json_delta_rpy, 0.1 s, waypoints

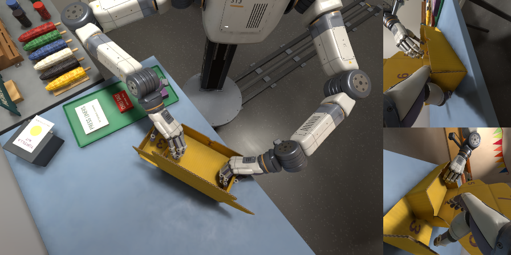R 550 -265 890, 50 -19 -84, 46 89 7, 94, tips 15 -9 123, 20 102 125, 4 98 126, -13 98 122, -28 95 107. L 657 -46 823, 55 -28 -79, 45 89 -1, 4, tips 14 -40 123, 21 -58 124, 4 -59 125, -13 -63 120, -28 -60 109. Base. Camera 735 -217 1537, -36 5 -93, 1 100 5

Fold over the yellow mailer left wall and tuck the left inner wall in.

{"right": {"position": {"x": -10.1, "y": -7.6, "z": 31.2}, "rotation": {"roll": 9.0, "pitch": 12.3, "yaw": -6.2}, "grip": 1.00, "thumb": {"thumb_x": 0.0, "thumb_y": -1.5, "thumb_z": -0.1}, "index": {"index_x": 0.0, "index_y": 2.0, "index_z": -1.0}, "middle": {"middle_x": 0.0, "middle_y": 6.1, "middle_z": -0.9}, "ring": {"ring_x": 0.2, "ring_y": 7.2, "ring_z": -0.5}, "little": {"little_x": 0.0, "little_y": 7.0, "little_z": -3.8}}, "left": {"position": {"x": 2.6, "y": -1.0, "z": -9.3}, "rotation": {"roll": -0.4, "pitch": -0.6, "yaw": -0.2}, "grip": 0.00, "thumb": {"thumb_x": 4.0, "thumb_y": -20.5, "thumb_z": -9.4}, "index": {"index_x": -0.8, "index_y": 9.9, "index_z": -3.6}, "middle": {"middle_x": 0.2, "middle_y": 7.2, "middle_z": -2.7}, "ring": {"ring_x": 0.0, "ring_y": -0.6, "ring_z": -0.1}, "little": {"little_x": 0.3, "little_y": 1.2, "little_z": -0.3}}}
